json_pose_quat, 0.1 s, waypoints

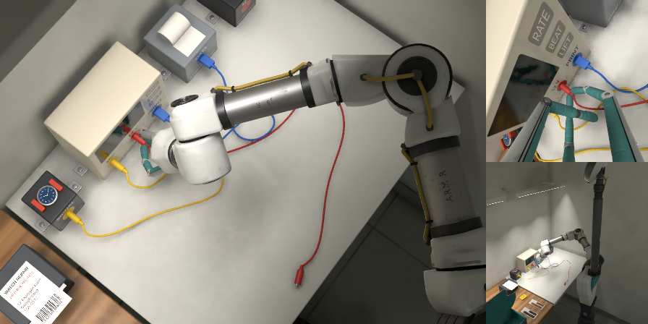R 706 -230 896, 58 -3 -81, -81 5 -58, 40, tips 0 54 154, 10 10 200, -6 10 200. Base. Camera 289 23 2263, 16 -23 -96, -82 -57 0
{"arm": {"position": [0.706, -0.230, 0.896], "rotation": [0.210, -0.654, 0.692, -0.223], "gripper": 0.040, "thumb": [0.000, 0.054, 0.154], "index": [0.010, 0.010, 0.200], "middle": [-0.006, 0.010, 0.200]}, "base": [0.000, 0.000, 0.000]}

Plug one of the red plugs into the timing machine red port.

{"arm": {"position": [0.714, -0.232, 0.897], "rotation": [0.215, -0.652, 0.690, -0.228], "gripper": 0.047, "thumb": [0.000, 0.053, 0.155], "index": [-0.004, -0.019, 0.192], "middle": [0.007, -0.020, 0.190]}}
